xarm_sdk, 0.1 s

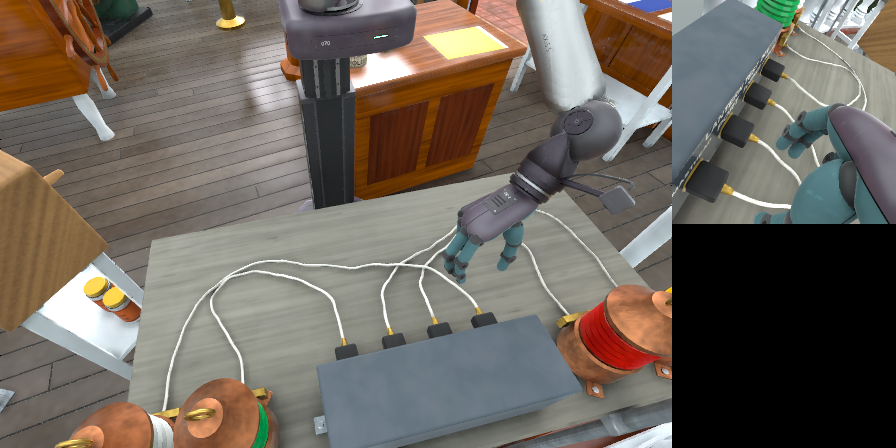R 651 122 995, 25 -1 -97, 0 -100 1, 60, tips 15 10 125, 23 84 125, 7 85 126, -10 40 66, -21 39 58. Base. Camera 884 -147 1477, -61 10 -78, 20 98 -4
arm.set_servo_cartesian([650.5, 122.1, 994.8, 179.6, -14.3, 0.1])
arm.set_gripper_position(530)
arm.move_thumb(15.0, 9.6, 124.7)
arm.move_index(23.4, 84.2, 125.4)
arm.move_middle(6.6, 84.5, 125.5)
arm.move_ring(-9.8, 40.1, 66.0)
arm.move_little(-21.4, 39.0, 57.6)
base.move(0.0, 0.0, 0.0)

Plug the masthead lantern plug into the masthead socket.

arm.set_servo_cartesian([608.2, 122.2, 1021.0, 179.4, -14.0, 0.0])
arm.set_gripper_position(527)
arm.move_thumb(14.9, 9.4, 124.7)
arm.move_index(23.5, 84.5, 125.4)
arm.move_middle(6.5, 84.3, 125.5)
arm.move_ring(-9.8, 40.2, 65.8)
arm.move_little(-20.7, 39.1, 58.9)
base.move(0.2, 0.0, 0.0)
